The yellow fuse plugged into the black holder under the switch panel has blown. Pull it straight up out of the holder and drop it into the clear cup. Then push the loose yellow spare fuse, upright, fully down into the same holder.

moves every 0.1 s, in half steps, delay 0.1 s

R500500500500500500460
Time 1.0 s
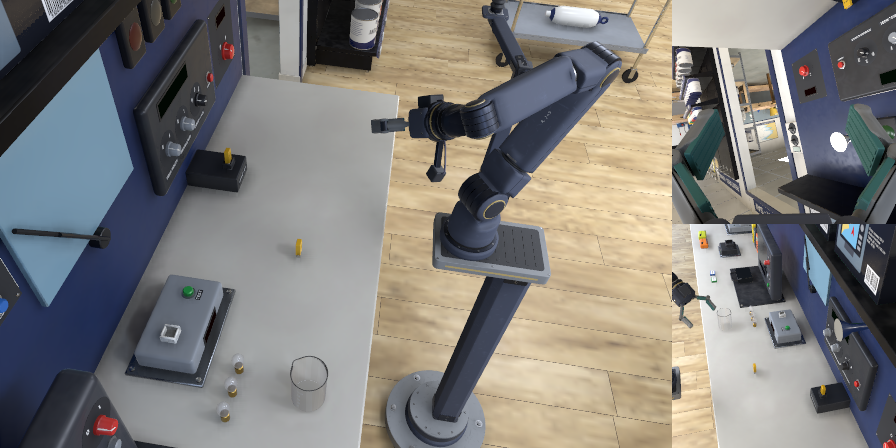C547 R540657463455558568412482457096e626623468

R497504503497502503460
R490508507495504506460
R476516516488508513500
R463528528479512522500
R449540537470516529460
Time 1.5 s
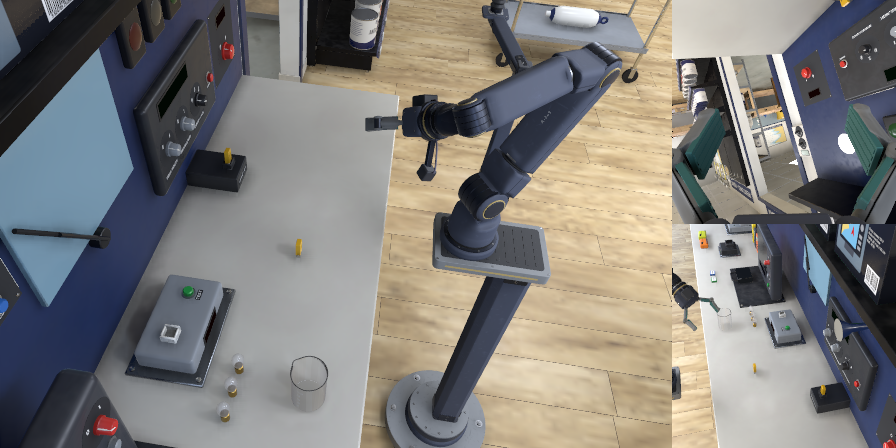C547 R536660465454559566412472463093e626623467

R438548546463522536461
R429554552457526539500
R428556553454526539500
R428554553453528538500
R428554553452528537500
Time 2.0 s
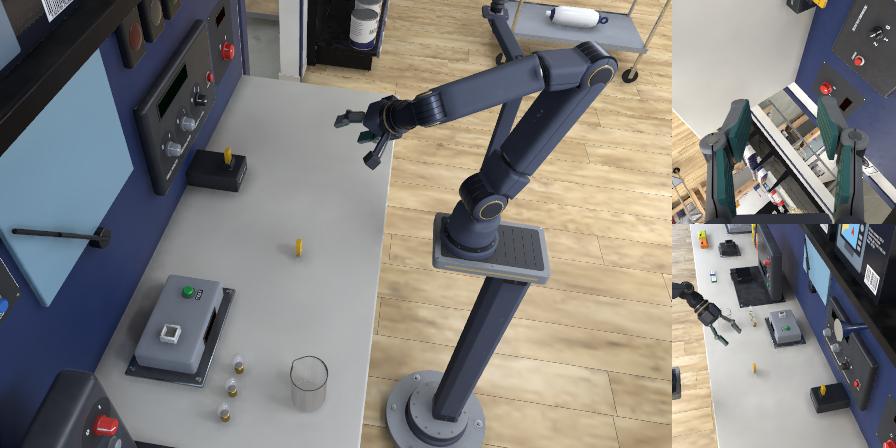C547 R518674479446565554423436501051e621620462

R428556553451528534500
R426556552451530531500
R426554552450532530500
R426554552448532528500
R439546544455526524500
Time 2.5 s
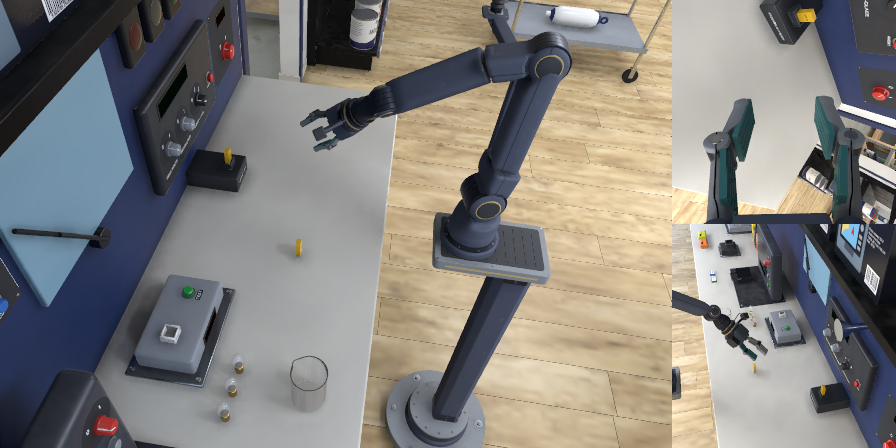C547 R497689494440570539452430553050e599615457

R457532534471518516500
R468520525478514512500
R470518523479514510500
R470520523480512509500
R465526525475514509500
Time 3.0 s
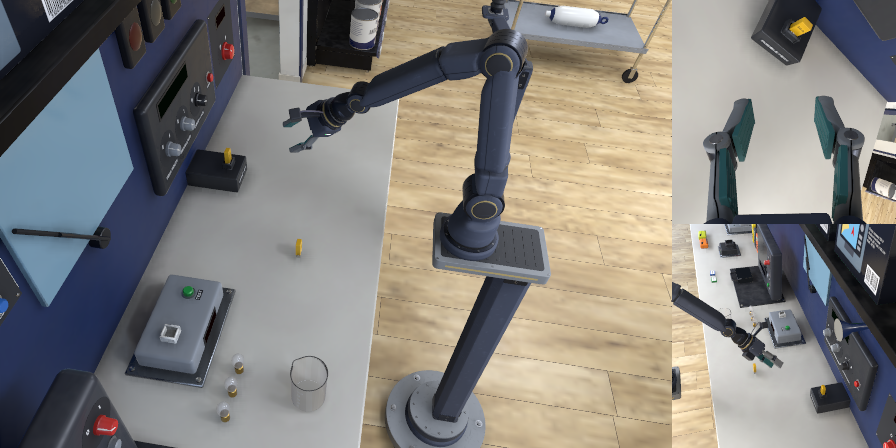C547 R486698502436571530472442577050e580615458

R457532531469520512500e453516555
R453536535466522512500e452522565
R444540538459524514500e451530581
R436546547451530514500e449542592
R438546546452528513500
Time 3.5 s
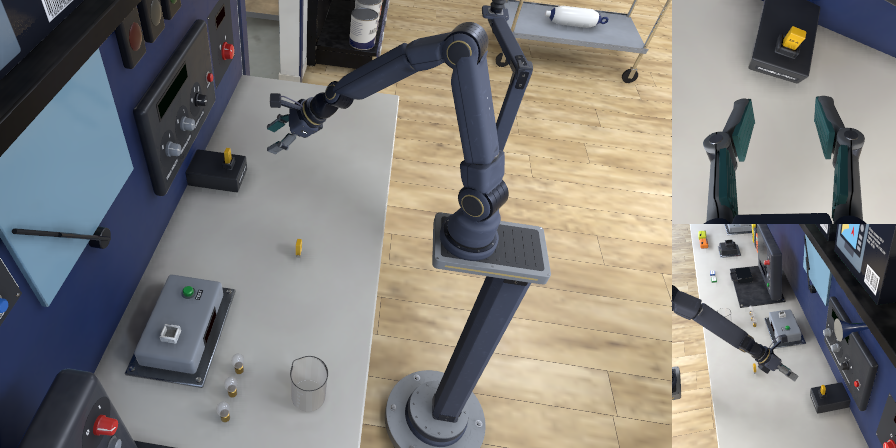C547 R473708512433572520495469595050e567621475

R446540540459524508500
R460530528469518507500
R475520515480512503500
R488510510490508502500
hold
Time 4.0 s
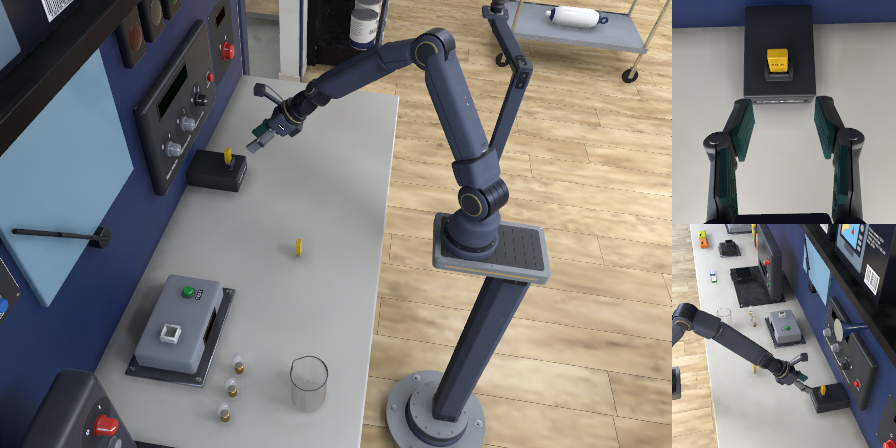C547 R462716520431572510513499599050e556631490

hold
hold
R494504500
R486510500
R472518501
R460526501
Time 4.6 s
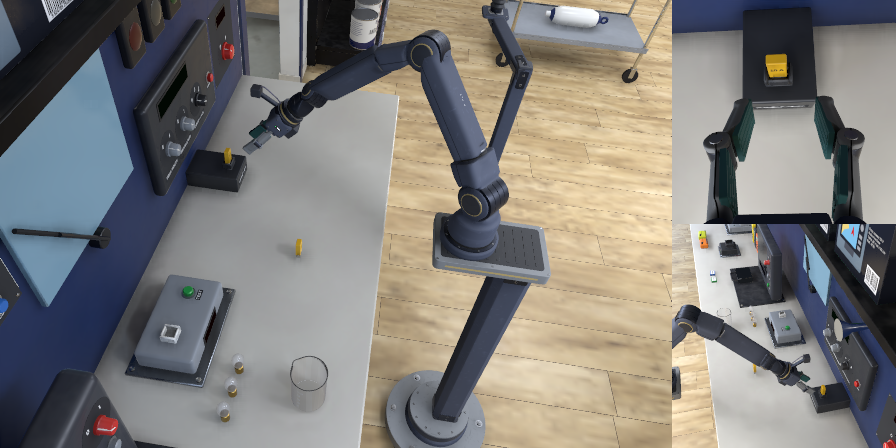C547 R459718521431572510515500599050e555633491

R453532503
R451532503
R451530503
R456528503500500500485
R469520501
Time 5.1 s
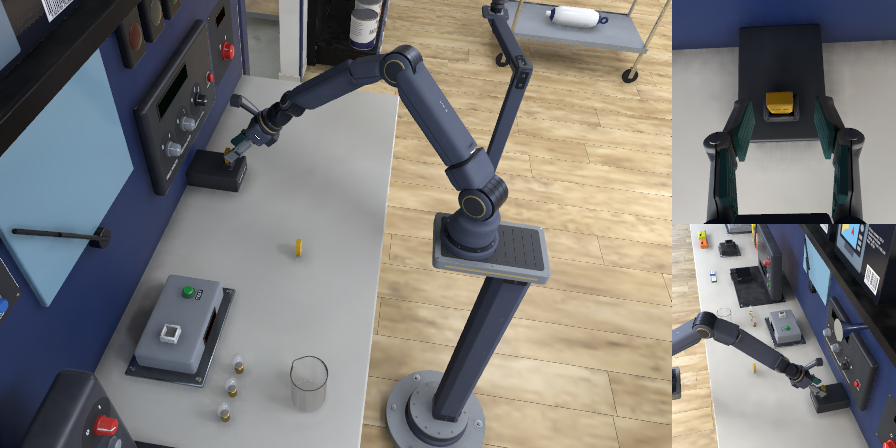C547 R446726521431572510514500599050e543642491

R482512499
hold
R499502501
hold
R500500500500500500465
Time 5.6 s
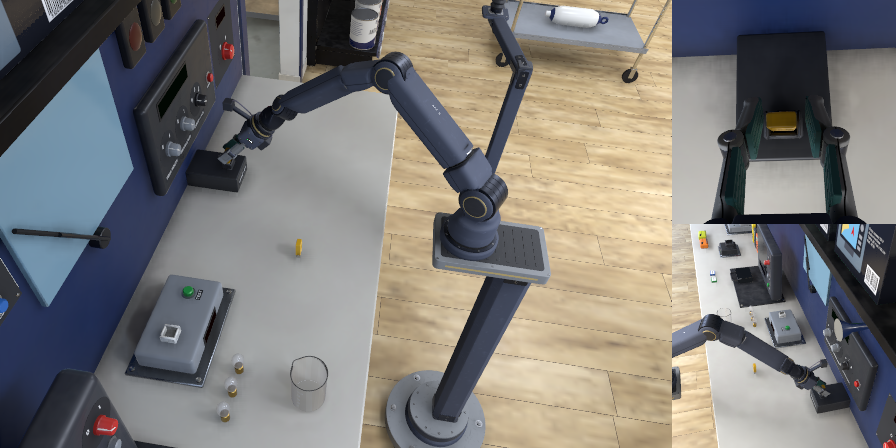C547 R443729522431572510514500599035e538646491

hold
hold
hold
hold
hold
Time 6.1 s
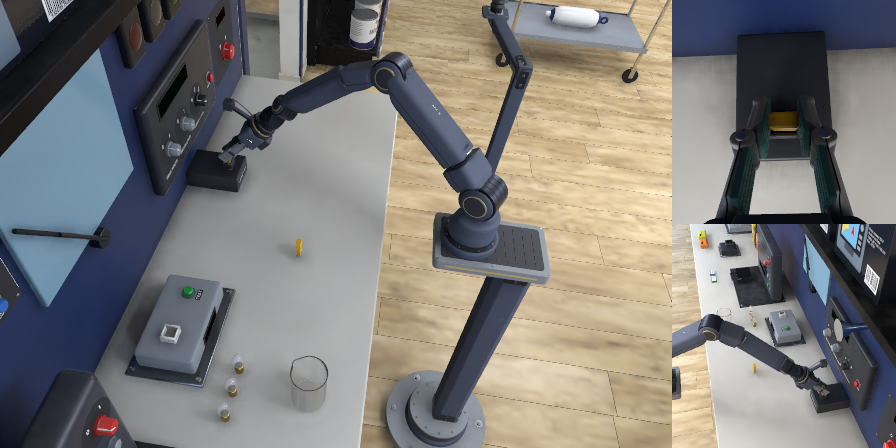C547 R443729522431572510514500599021e538646491

hold
hold
hold
hold
R500488500
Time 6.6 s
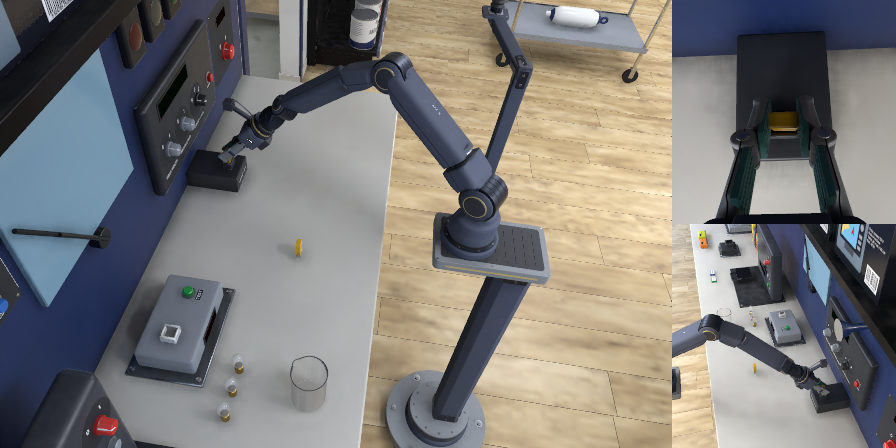C547 R443729522431572510514500599021e538646491

R500476500
R500464500
R500456500
R503456491
R508460477500498500500
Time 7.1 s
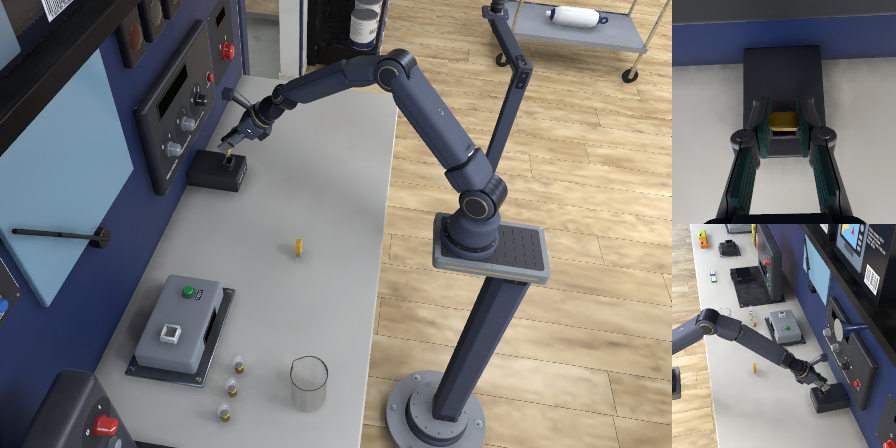C547 R443720521431572510514500599021e539643488

R521470454500494500500
R532482428500490500500
R537492414501488499500
R540498406500488497500
R543500403499488499500
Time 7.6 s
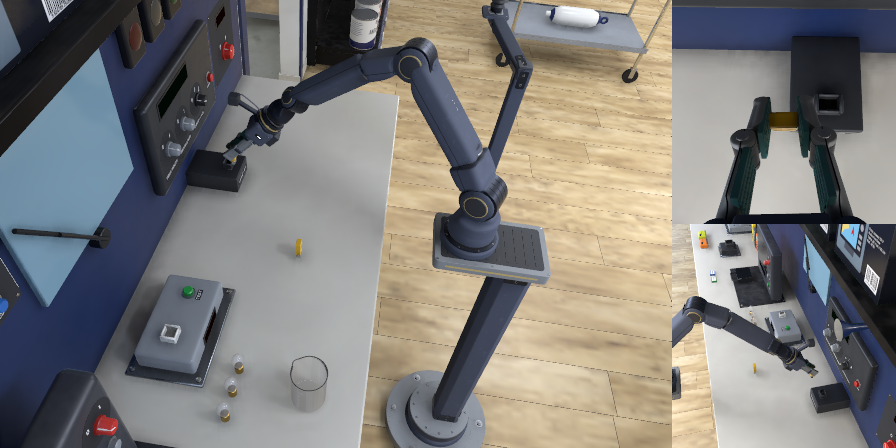C547 R450714504431572505507499600021e547633481

R543502403499488499500
R543502403500488497500
R541500404500488497500
R541500404499486499500
R541502404499486499500
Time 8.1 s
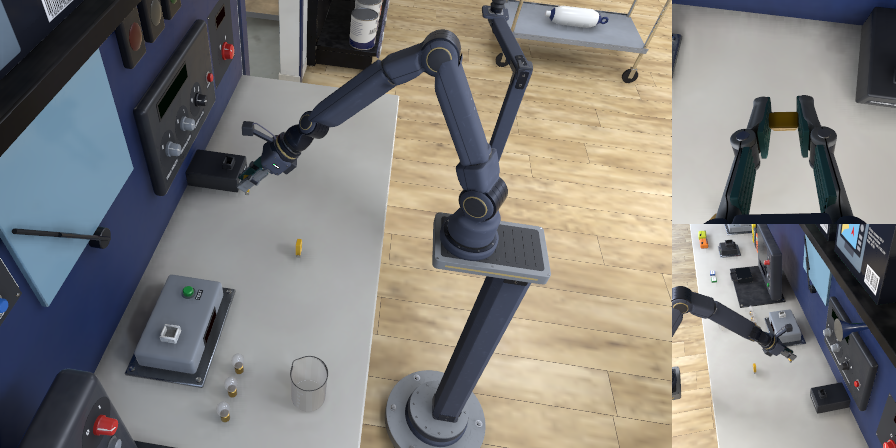C547 R462714476432573498496499600021e557625475

R541502404499488499500
R543500403499488499500
R543500403501488499500
R541500404501488499500e516488468
R541500404499488499500e515490473
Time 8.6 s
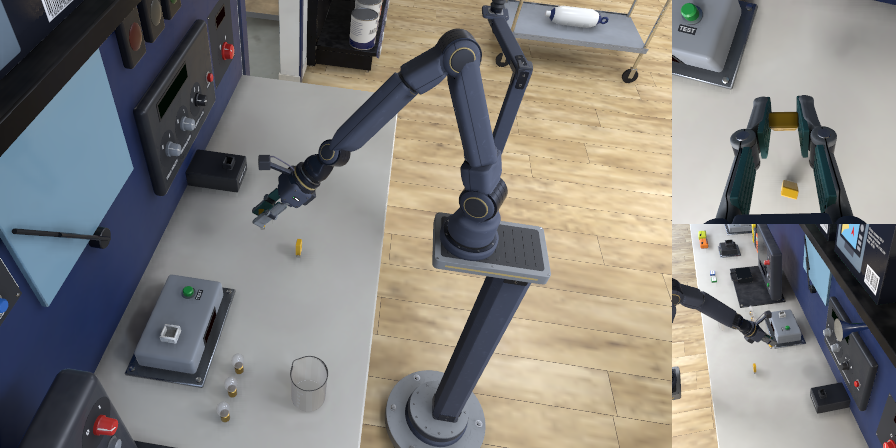C547 R473714449433573490484499599021e563621468

R543500405499488499500e512492467
R543502403500486497500e510492463
R543500403500486497500
R541500404499488499500
R541500404500488500500
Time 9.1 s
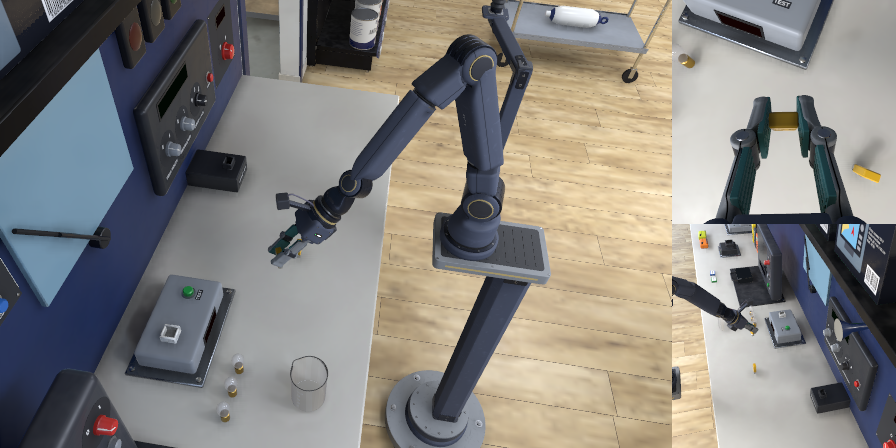C547 R485714422436574482473499596021e567618459

R541500404500488500500
R541500404499488499500
R543500403500486497500
R543500403500486497500
R541500404499488499500
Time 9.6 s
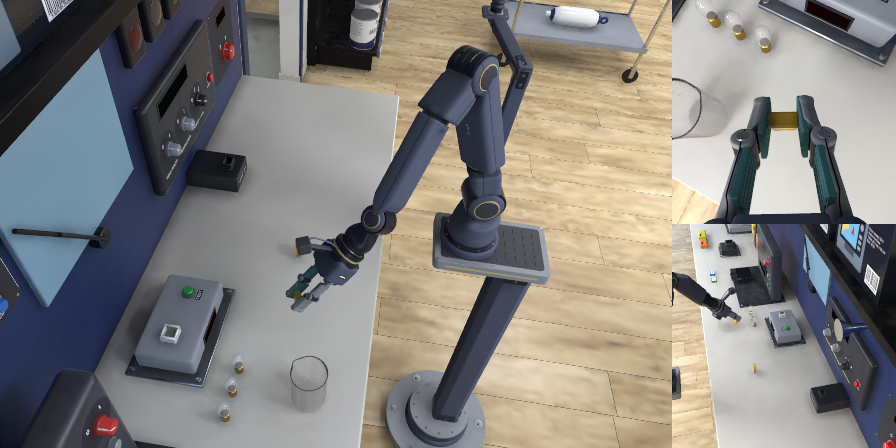C547 R497714395439575475462499592021e566619450

R541500407500488500500
R539498415500488500500
R530498427499490499500e474514478
R521500448
R513500471500496500500
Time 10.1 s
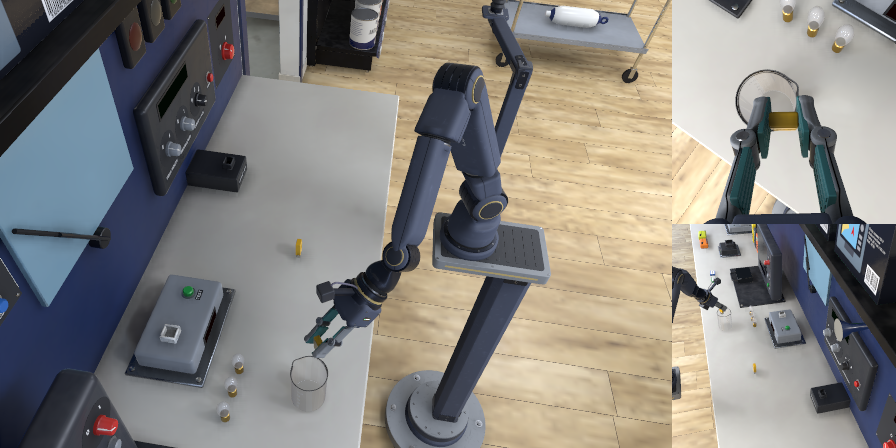C547 R507715372442576469453500588021e560622443

R507500487
R501500496
hold
hold
R496504499
R491512495
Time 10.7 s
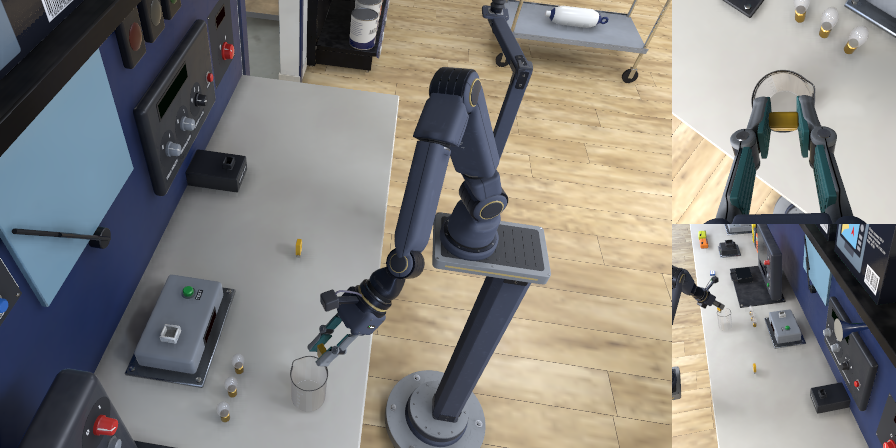C547 R508714370442576469452500588021e558623441

R484522491
R478530488
R476532485
R477530484
R483524489
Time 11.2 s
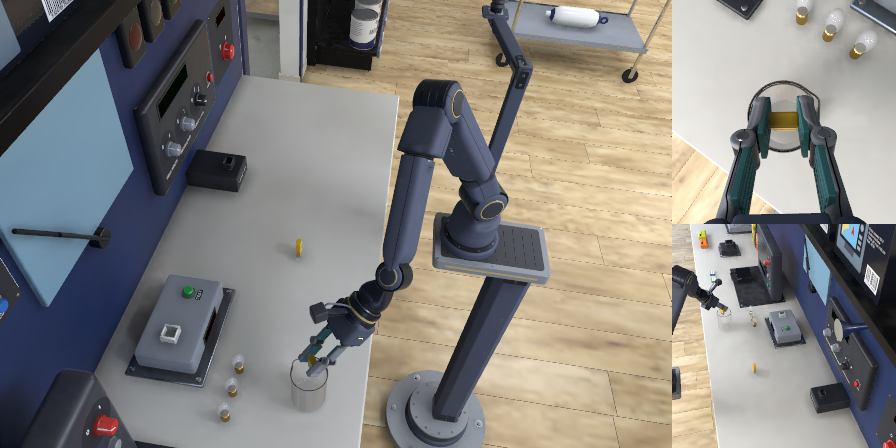C547 R503721367443576469452500588021e551628438

R490514493500500500511
R494506497
hold
hold
hold
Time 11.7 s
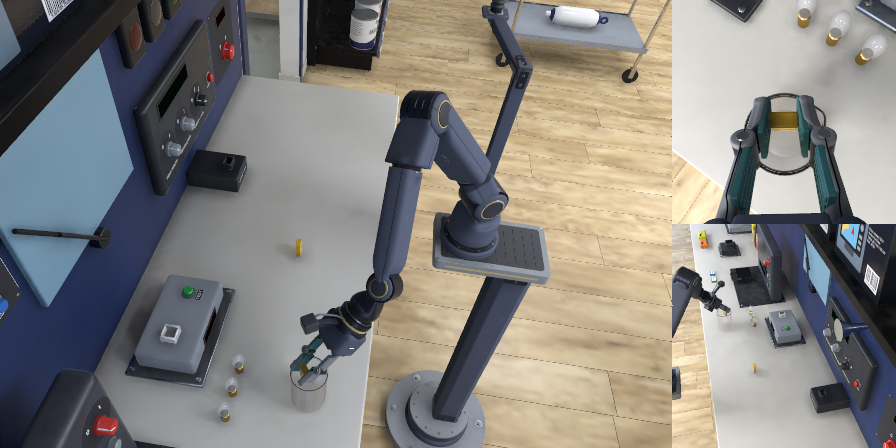C547 R500725365442576469452499588021e547631436

hold
hold
hold
hold
hold
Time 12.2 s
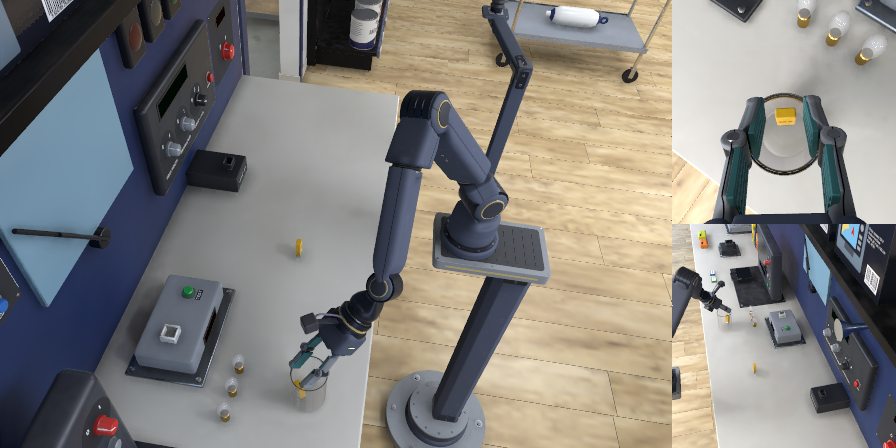C547 R500725365442576469452499588032e547631436

hold
hold
hold
hold
hold
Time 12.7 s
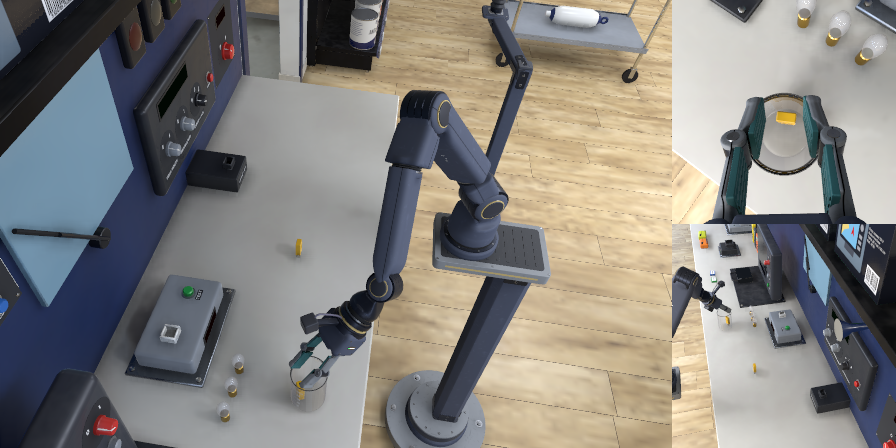C547 R500725365442576469452499588032e547631436

hold
hold
hold
R501488501500500500518
R500476508499502499500
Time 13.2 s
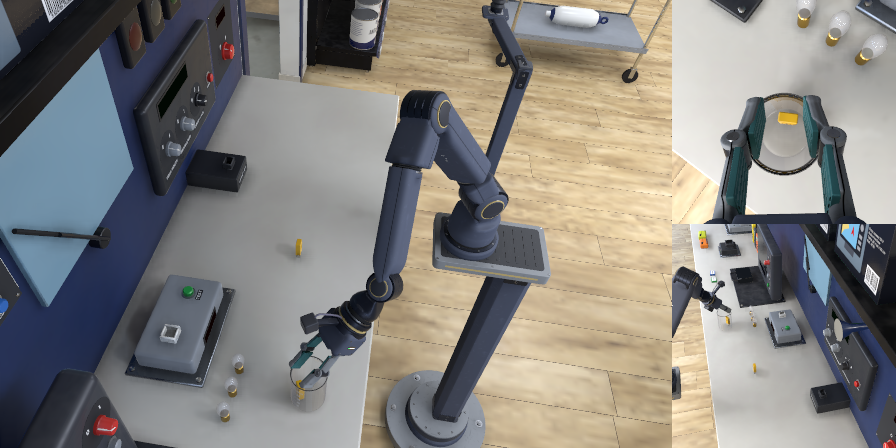C547 R500725365442576469452499588032e547631436

R498470531499508499500
R496468557500514500500
R495478584501520499500
R494490602501524496500
R495498608501528496500
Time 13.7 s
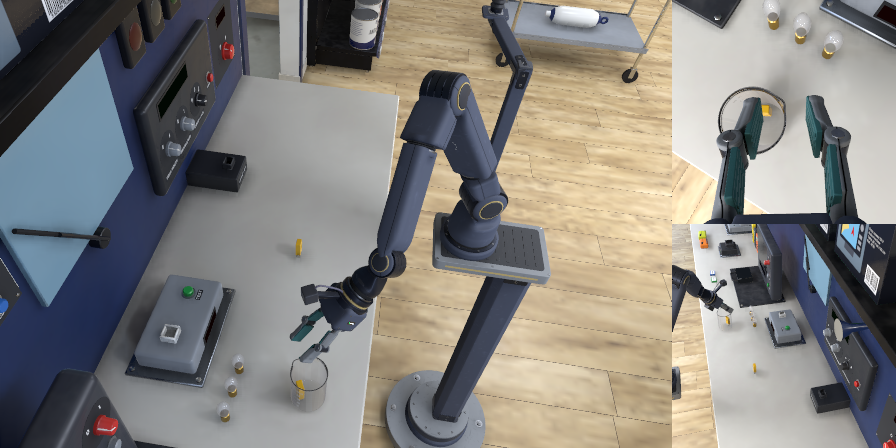C547 R500717377440576474461500592040e556624442

R493502609501528496500
R493504609501526496500
R495508608503526497500
R493516609501524499500
R495522608500522497500
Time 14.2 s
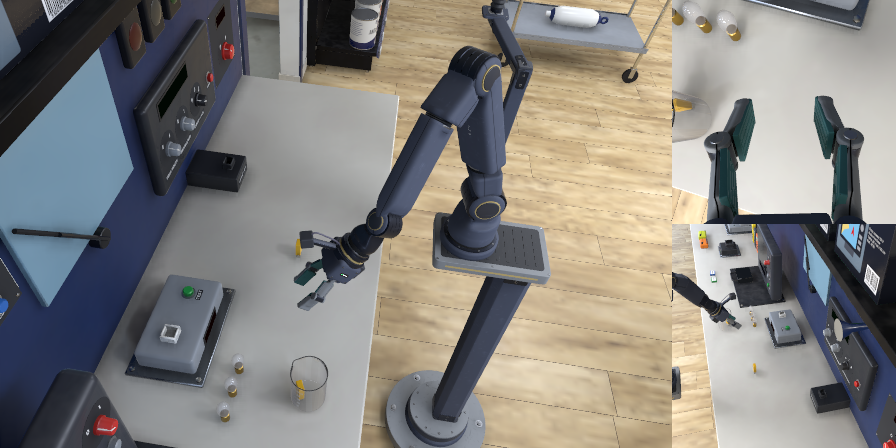C547 R498718407439578490485501599050e567618450

R494526605501522496500
R494532602503520497500
R494536602501518499500
R496538601501518499500e471510539
R497536591501516499500
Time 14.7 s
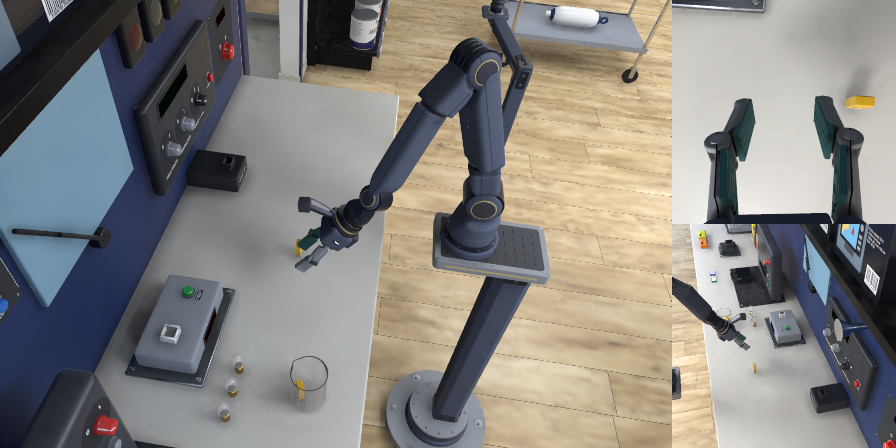C547 R497726437440580502504501600050e567618456

R498530575501512499500
R497520552501508499500
R498512531501506499500
R500504514
hold
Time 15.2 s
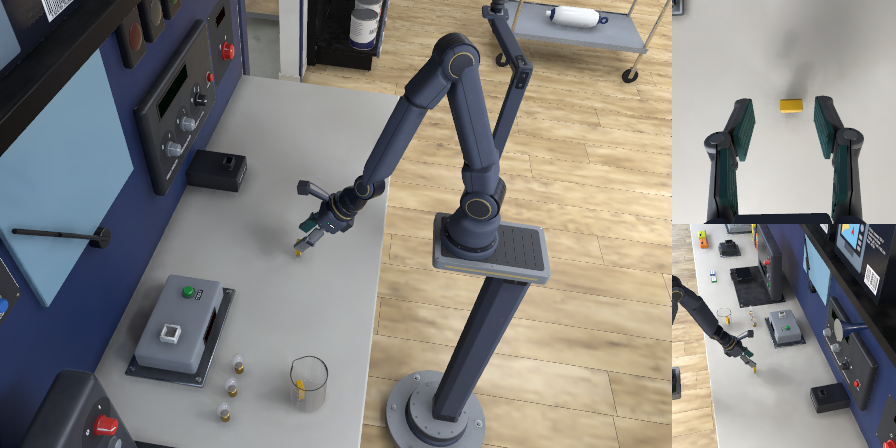C547 R496733455441581508514500599050e561621464

R500500500
hold
hold
R499504499
R496510502500500503500
R492520503500500506500
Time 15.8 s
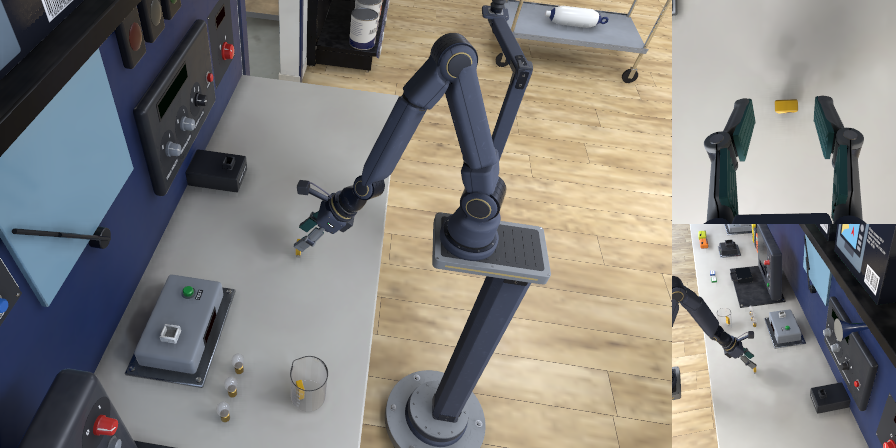C547 R496733455441580509514500599050e561621465

R492530503500500508500
R489532503502500510500
R489528500502500510486
R492522500
R496514502500500503500
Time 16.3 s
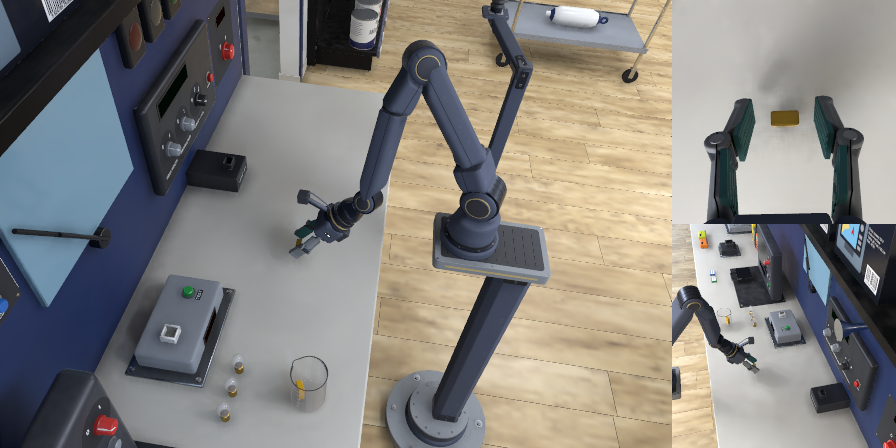C547 R493741456435576510515500599050e549628472

R499506501
hold
hold
R500500500500500500460
hold
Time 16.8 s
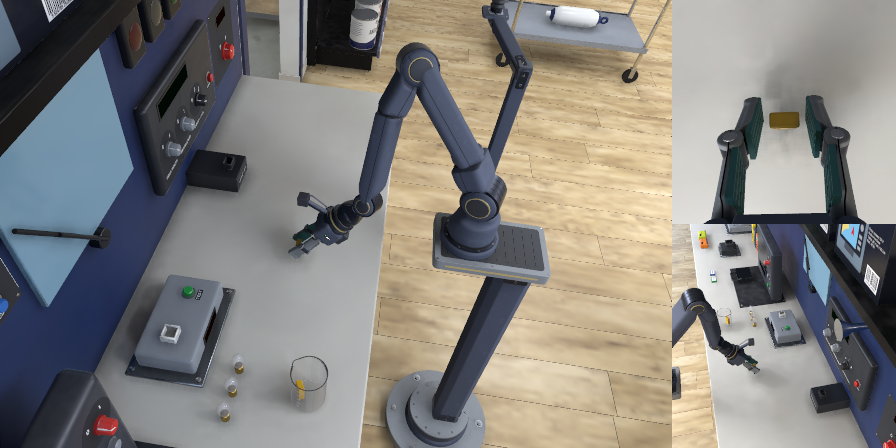C547 R493742456435575510515500599035e547630473

hold
hold
hold
hold
hold
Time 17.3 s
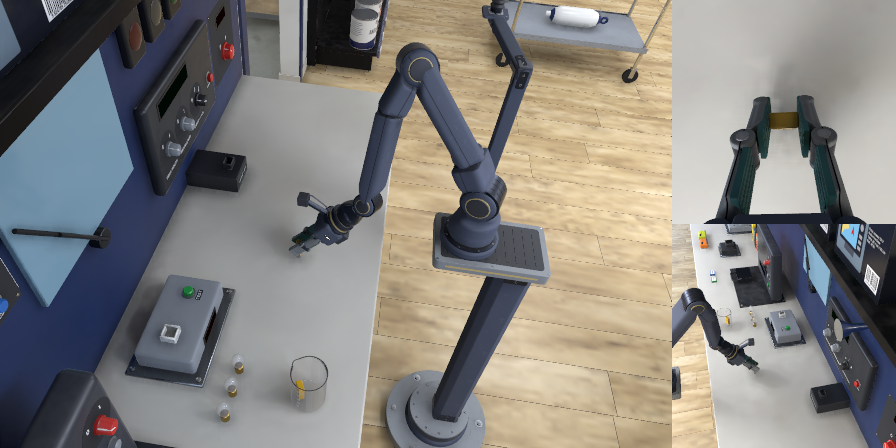C547 R493742456434575510515500599021e547630473

hold
hold
hold
R500488500
R499474501
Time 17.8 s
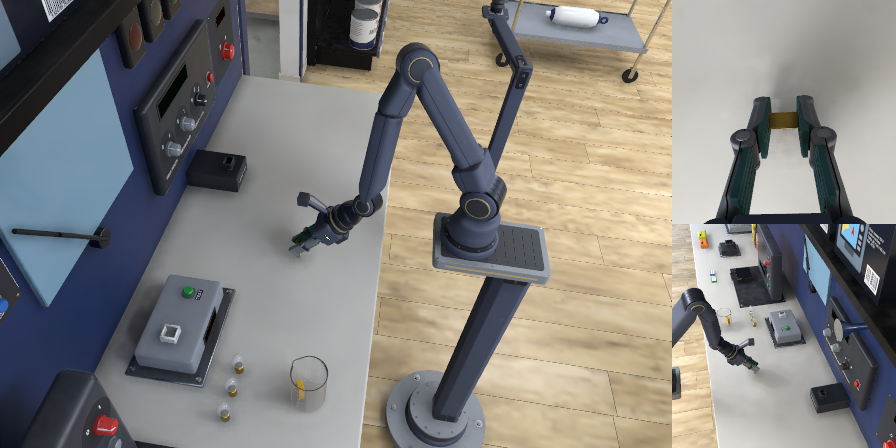C547 R493742456435575510515500599021e547630473

R489460514
R477450530
R459454552
R444462571
R437472581
